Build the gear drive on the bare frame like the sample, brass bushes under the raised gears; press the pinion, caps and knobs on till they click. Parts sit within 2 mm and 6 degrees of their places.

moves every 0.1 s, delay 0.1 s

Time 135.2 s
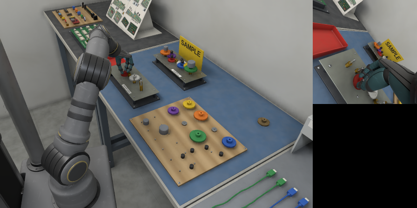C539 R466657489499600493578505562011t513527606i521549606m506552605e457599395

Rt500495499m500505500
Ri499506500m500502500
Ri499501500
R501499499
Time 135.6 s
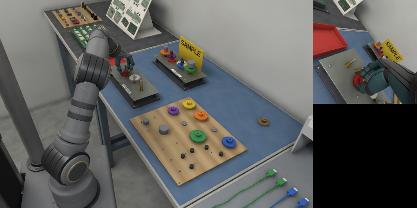C539 R466657489499600493578505562022t513522605i520557605m506556605e457599395

R502495497i500499500
R506489494500501500500
R516481485
R527475475501502500500
R538472464501502500500e498482463
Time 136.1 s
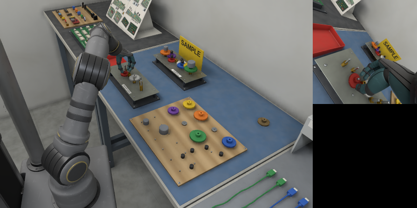C539 R468654486499600493579504562022t513522605i520556605m506556605e457598394

R546473456501503500500
R550476451501503500500
R552480449500504500500
R553488449500504500500
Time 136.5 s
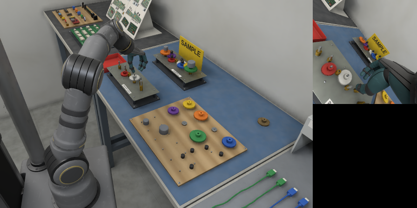C539 R483645473499600495580503559022t513522605i520556605m506556605e455592381

R554496449500504500500
R555505448501503500500
R555510447501503500500
R555513447501503499500
